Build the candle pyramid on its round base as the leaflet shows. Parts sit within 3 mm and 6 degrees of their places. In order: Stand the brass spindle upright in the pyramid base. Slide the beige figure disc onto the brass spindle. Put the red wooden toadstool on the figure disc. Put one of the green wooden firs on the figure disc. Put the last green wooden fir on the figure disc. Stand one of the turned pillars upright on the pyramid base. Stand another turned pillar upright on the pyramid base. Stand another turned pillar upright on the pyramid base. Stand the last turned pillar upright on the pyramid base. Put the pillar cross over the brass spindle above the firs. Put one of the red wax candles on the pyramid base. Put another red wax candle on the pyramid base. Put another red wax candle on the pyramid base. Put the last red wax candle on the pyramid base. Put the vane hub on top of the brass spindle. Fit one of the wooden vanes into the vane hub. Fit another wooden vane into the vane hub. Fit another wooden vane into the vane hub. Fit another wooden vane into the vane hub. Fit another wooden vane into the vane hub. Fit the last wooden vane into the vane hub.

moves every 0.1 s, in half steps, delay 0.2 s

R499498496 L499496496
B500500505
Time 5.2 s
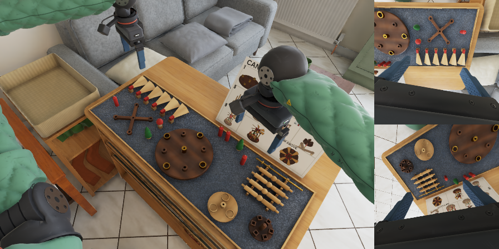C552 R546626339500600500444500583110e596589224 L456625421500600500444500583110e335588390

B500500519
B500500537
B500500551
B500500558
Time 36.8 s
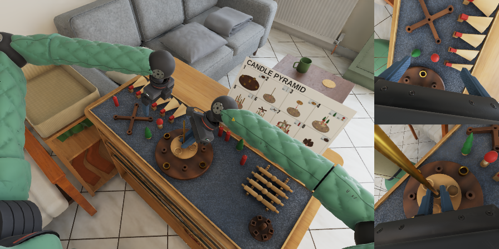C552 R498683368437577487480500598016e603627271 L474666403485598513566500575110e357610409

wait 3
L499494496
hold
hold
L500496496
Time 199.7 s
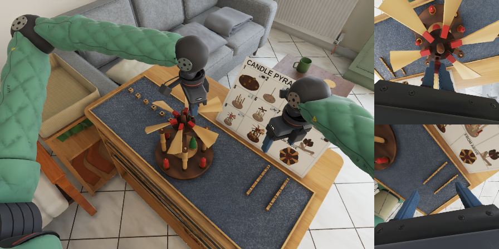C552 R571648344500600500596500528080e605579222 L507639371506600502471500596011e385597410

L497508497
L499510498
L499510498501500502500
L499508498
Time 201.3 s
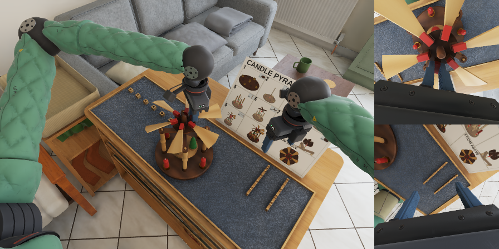C552 R571648344500600500596500529080e605579223 L508646371500600500471500596011e389599411

hold
hold
hold
L499492498
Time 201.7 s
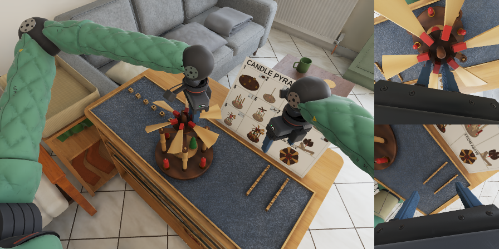C552 R571649344500600500596500529080e605579223 L508646371500600500471500596024e389599411

L499480498
L497464499e505488496
L497450499e504482494
L491448505500500500540e499486496
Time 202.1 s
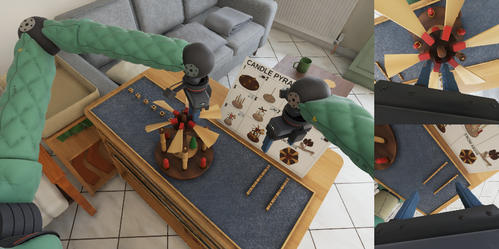C552 R571649344500600500596500529080e605579223 L508644371500600500471500596024e389599411

L480460521500500500540e485498499
L464480540500500500540e465514503
L446496559500500500526e442528505
L433508575e429536504
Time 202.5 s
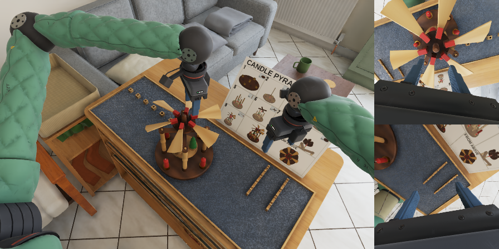C552 R571649344500600500596500529080e605579223 L504635376500600500471500596072e383596410

L423512585e419540501
L420512588500500500500e416542498
L420512587e423540495
L423516585e429540493
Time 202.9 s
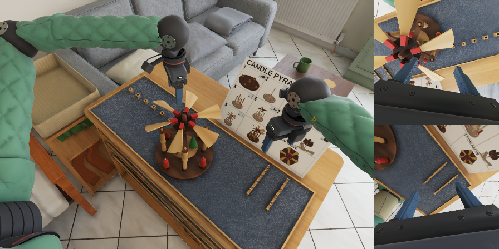C552 R571648344500600500596500529080e605579222 L488637394500600500471500596080e365603409

L429524583e435542493
L436530574e446540493
L447532557e457532493
L462528540e473524496
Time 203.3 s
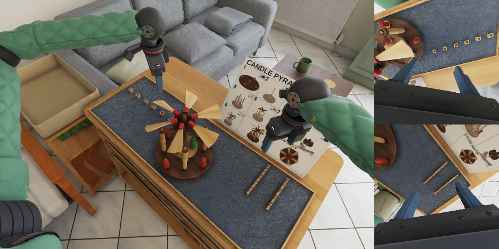C552 R571648344500600500596500529080e605579223 L473643412500600500471501596080e348612407

L477520524
L489510511
hold
hold
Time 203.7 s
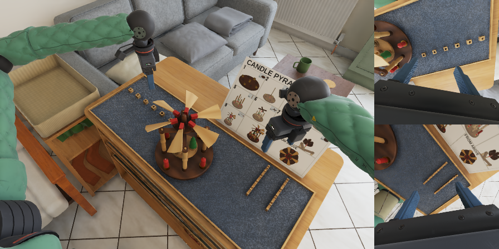C552 R571648344500600500596500529080e605579222 L467648418500600500471500596080e343615406

hold
hold
hold
L503496497
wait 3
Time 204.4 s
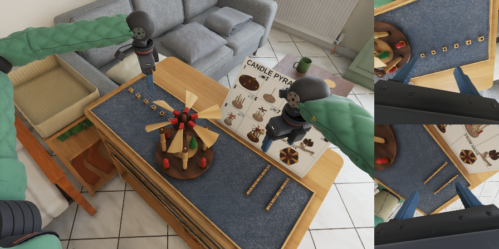C552 R571648344500600500596500529080e605579223 L467648418500600500471500596080e343615406

hold
hold
hold
hold
